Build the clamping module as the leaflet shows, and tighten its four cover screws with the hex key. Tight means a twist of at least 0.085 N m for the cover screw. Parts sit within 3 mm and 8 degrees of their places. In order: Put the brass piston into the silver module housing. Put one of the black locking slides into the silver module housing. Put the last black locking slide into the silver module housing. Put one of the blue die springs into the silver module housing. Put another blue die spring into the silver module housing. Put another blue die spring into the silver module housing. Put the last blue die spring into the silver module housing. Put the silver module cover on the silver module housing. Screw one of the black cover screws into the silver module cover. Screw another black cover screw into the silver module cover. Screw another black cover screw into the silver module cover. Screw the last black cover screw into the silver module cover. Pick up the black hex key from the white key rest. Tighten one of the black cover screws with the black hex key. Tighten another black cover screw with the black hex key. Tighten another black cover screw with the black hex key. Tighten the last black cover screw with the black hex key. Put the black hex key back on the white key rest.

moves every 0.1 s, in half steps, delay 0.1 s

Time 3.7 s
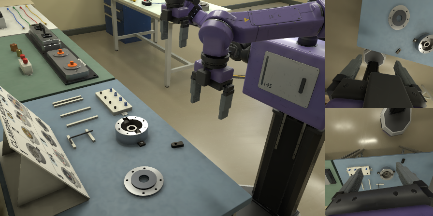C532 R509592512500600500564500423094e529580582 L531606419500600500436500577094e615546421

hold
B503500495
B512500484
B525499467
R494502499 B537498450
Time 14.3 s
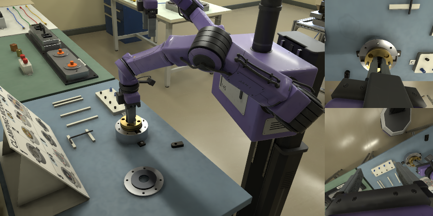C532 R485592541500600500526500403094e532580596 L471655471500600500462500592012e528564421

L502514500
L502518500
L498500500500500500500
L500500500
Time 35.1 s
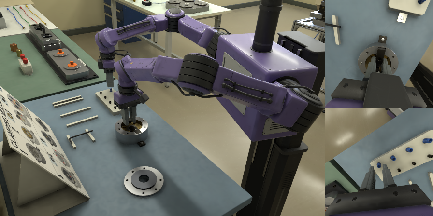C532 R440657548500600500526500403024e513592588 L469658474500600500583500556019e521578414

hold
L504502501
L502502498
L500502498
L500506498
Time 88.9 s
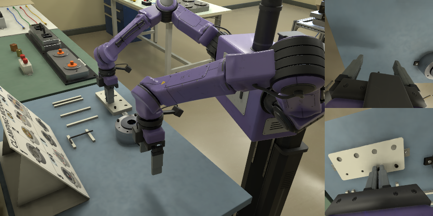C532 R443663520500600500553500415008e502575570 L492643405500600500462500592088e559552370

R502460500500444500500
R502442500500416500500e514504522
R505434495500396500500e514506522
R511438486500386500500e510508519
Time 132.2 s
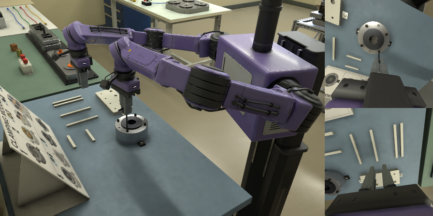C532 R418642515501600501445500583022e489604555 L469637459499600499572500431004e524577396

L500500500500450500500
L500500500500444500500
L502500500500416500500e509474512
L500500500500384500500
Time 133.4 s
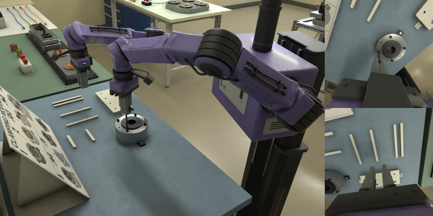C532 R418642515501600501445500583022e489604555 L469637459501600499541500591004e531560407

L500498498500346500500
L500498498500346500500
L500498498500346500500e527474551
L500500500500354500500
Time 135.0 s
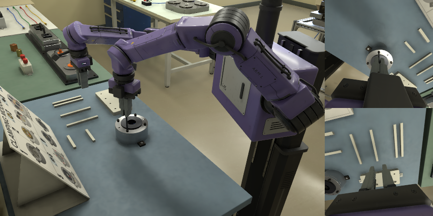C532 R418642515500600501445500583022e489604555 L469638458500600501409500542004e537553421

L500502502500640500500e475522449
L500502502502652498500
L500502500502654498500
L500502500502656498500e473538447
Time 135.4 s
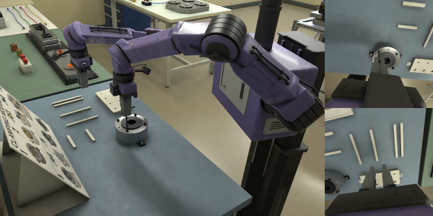C532 R418642515500600501445500583022e489604555 L469639459500600500462501592004e534555415

L500502502500656500500
L502502502500656500500e474546451
L502502502500654498500
L500502500502654498500
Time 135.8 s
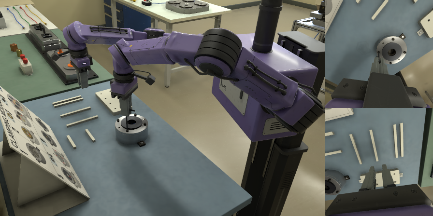C532 R418642515500600501445500583022e489604555 L469639459500600499548501588004e530561407

L500502500502656498500e476548460
L502502500502656500500
L502502500502656500500e479554465
L502502500500654500500
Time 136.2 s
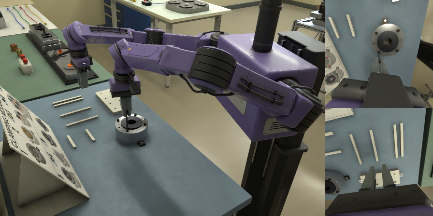C532 R418642515500600501445500583022e489604555 L469639459500600499598500518004e527568400

L500502500500654500500e482558471
L500502500500650500500
L500502500502622500500
L500502500502590498500e491536486
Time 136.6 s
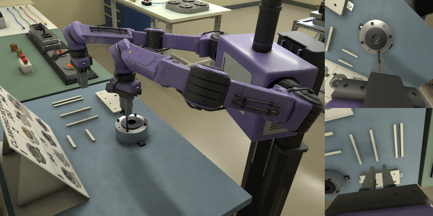C532 R418642515500600501445500583022e489604555 L469639459499600499577500436004e524577396

L500502500502564498500
L500502500500554500500
L500502500500552500500
L502502500500552500500
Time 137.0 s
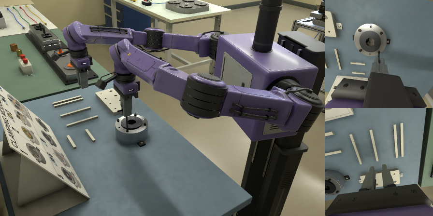C532 R418642515501600501445500583022e489604555 L469639459499600499546500411004e523582394

L500502500502550500500e495524493
L500502500502550500500
L500502500502550500500
L500502500500552500500
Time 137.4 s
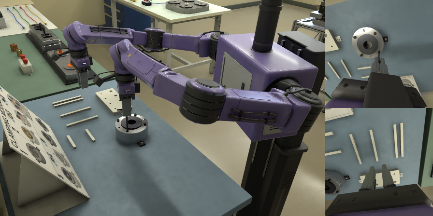C532 R418642515500600501445500583022e489604555 L469639459499600500518500402004e522585393

L500502500500552500500
L500502500500556500500e494526499
L500502500500582500500
L500502500500616500500e492550498
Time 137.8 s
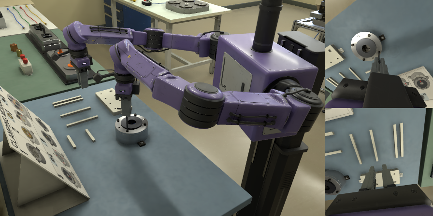C532 R418642515500600501445500583022e489604555 L469639458499600500487500401004e522587393

L500502500500642498500
L500500500502644498500e494554501
L500494500502604498500
L500488500502554500500
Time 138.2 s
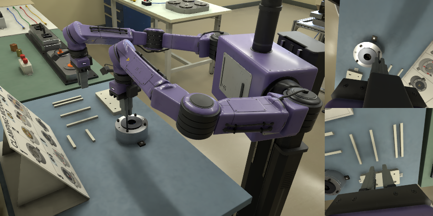C532 R418642515501600501445500583022e489604555 L469639458500600500422500437004e520595393

L500488500502502500500
L502490500500472502500
L502496500500456500500e503486497
L500498500500450500500
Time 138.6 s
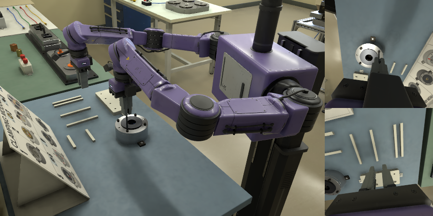C532 R418642515500600501445500583022e489604555 L469637458500600501418500443004e520596393

L500498500500448500500
L500500500500442500500
L502500502500416500500e504472501
L502500500500384500500
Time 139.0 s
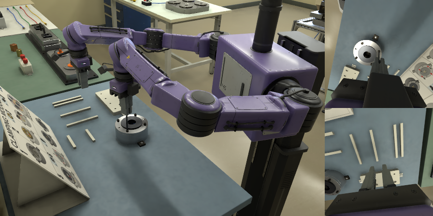C532 R418642515501600501445500583022e489604555 L469637458499600500441500419004e521593392

L500498500500358500500e507452506
L500498500500354500500
L500498502500378500500
L500500500500410500500
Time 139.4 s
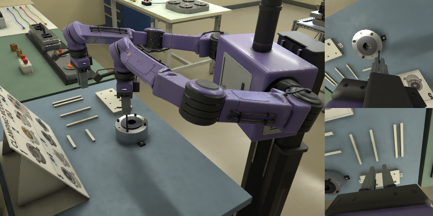C532 R418642515501600501445500583022e489604555 L469637459499600500514500401004e522586393

L500500500500436500500e505480505
L500500500500446500500
L500498500500450500500
L500498500500450500500
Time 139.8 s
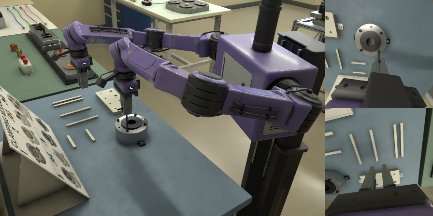C532 R418642515501600501445500583022e489604555 L469637459499600500552500415004e523581394

L502498500500450500500
L500500500500448500500e503486505
L500500500500448500500
L500500500500448500500
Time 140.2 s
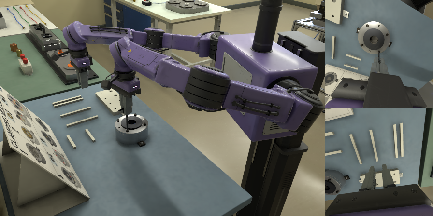C532 R418642515501600501445500583022e489604555 L469637459499600499575500434004e524577395

L500500500500450500500
L500500500500444500500
L500500500500416500500e509474514
L500498500500384500500
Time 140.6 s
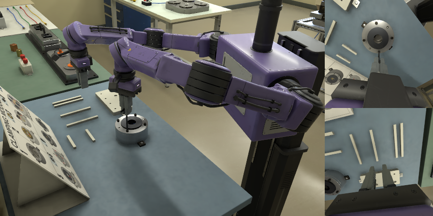C532 R418642515501600501445500583022e489604555 L469637459500600499591500460004e525574397

L500498500500360500500e517456526
L500498500500348500500
L500498500500346500500e519454533
L498498500500344500500
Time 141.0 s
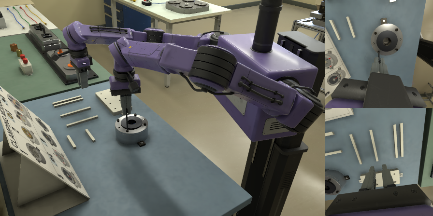C532 R418642515501600501445500583022e489604555 L469637459500600499597500525004e527568401

L498498500500346500500e520460537
L498500498500346500500
L500500498500346500500
L500500498500344500500e525464545
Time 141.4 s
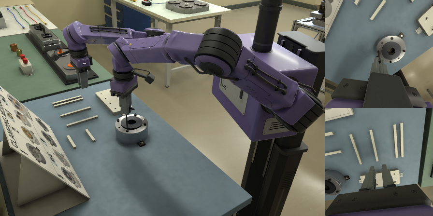C532 R418642515501600501445500583022e489604555 L469637459501600499531500595004e531560407

L500498498500344500500
L500498498500346500500
L500498498500346500500e527474551
L500500498500354500500
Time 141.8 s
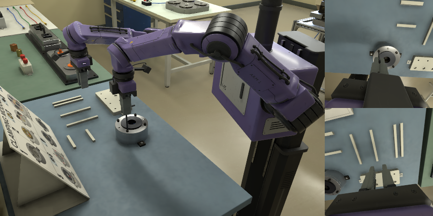C532 R418642515501600501445500583022e489604555 L469637459501600500455500589004e535555415

L500500500500396500500
L500502498
L500508500
L502514500
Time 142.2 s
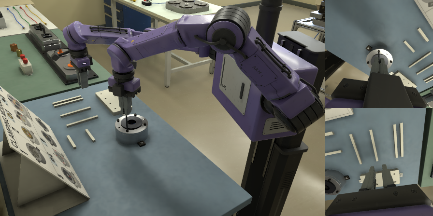C532 R418642515501600501445500583022e489604555 L469637458501600501409500542004e538552422

hold
L502508500
hold
hold
L500502500500548500500
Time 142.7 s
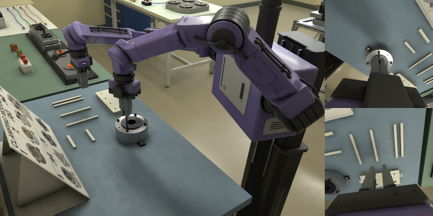C532 R418642515500600501445500583022e489604555 L469639458500600500409500541004e538552422

L500502502500596500500e480514461
L500502502500638500500
L500502502502650498500
L500502500502652498500
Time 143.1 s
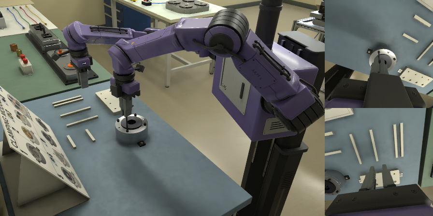C532 R418642515500600501445500583022e489604555 L469639458500600500425500567004e536554418

L500502502502652498500e473536447
L500502502500652498500
L500502502500652498500e472544451
L500502500500652498500
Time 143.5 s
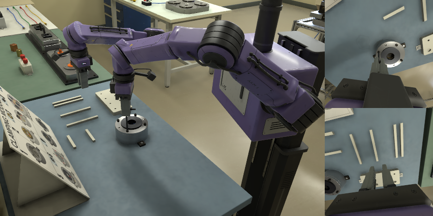C532 R418642515500600501445500583022e489604555 L469639459501600499513501599004e532559410

L500502500502650500500
L500502500502650500500e479548456
L502502500502652500500
L502502502502652498500
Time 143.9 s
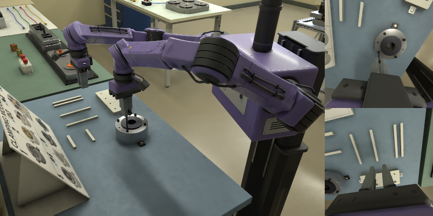C532 R418642515500600501445500583022e489604555 L469639459501600499577500563004e528565403

L500502500502652498500e481552467
L500502500502652500500
L502502500502646500500e482556471
L502502500502620500500
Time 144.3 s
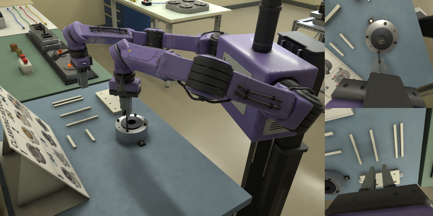C532 R418642515500600501445500583022e489604555 L469639459500600499596500472004e525573398

L500502500500588500500
L500502500500564500500
L500502500500554500500
L500502500502550500500
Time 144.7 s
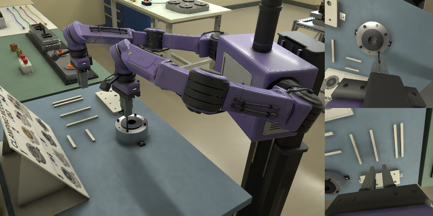C532 R418642515501600501445500583022e489604555 L469639459499600499564500423004e523579395

L500502500502548498500e494524492
L500502500502534498500
hold
hold
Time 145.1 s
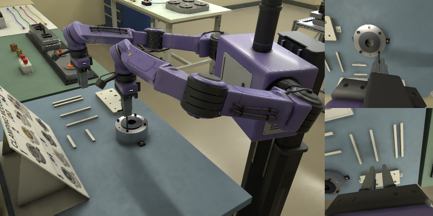C532 R418642515501600501445500583022e489604555 L469639459499600499541500409004e523582394

hold
L500502500502518500500
L500502500502536500500
L500502500504552501500
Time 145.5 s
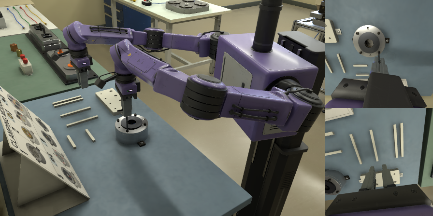C532 R418642515500600501445500583022e489604555 L469639459499600500537500407004e523583394

L500502500502558500500e495526493
L500502502502560500500
L500502502502560500500
L500502502502560500500
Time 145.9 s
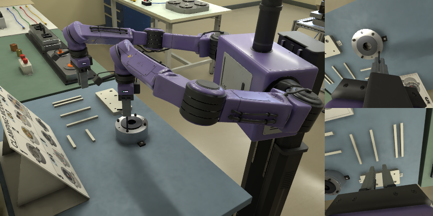C532 R418642515500600501445500583022e489604555 L469639458499600501511501401004e522586393

L500502500502560500500
L500502500502560500500e495530497
L500500500500496500500
hold
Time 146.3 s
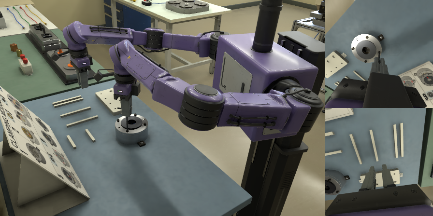C532 R418642515500600501445500583022e489604555 L469639458499600501474501404004e522589392

hold
hold
hold
hold
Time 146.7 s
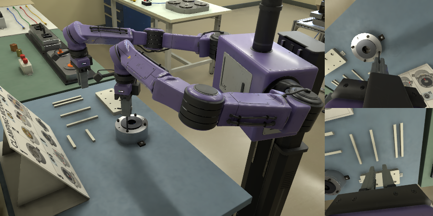C532 R418642515501600501445500583022e489604555 L469639459499600501484500401004e522588392

L500496500
L500492500
L500488500
L500486500
L500490500
